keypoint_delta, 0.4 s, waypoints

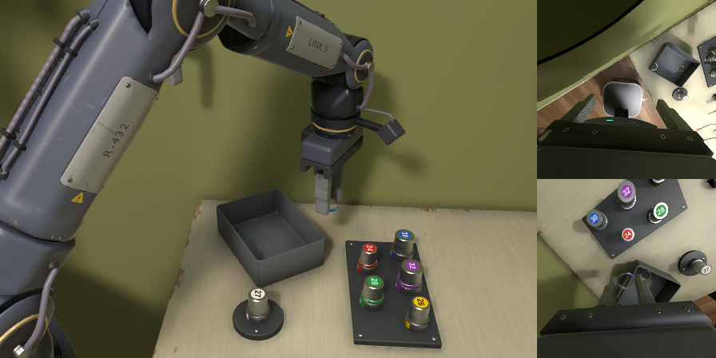R 93 479 682, 0 100 0, -54 0 -84, 32. L -181 300 772, 0 100 0, 78 0 -62, 110. Camera 586, 0 54 84, 100 0 0

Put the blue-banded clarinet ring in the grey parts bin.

R420509512482500473516500526 L499500500501500500501500500
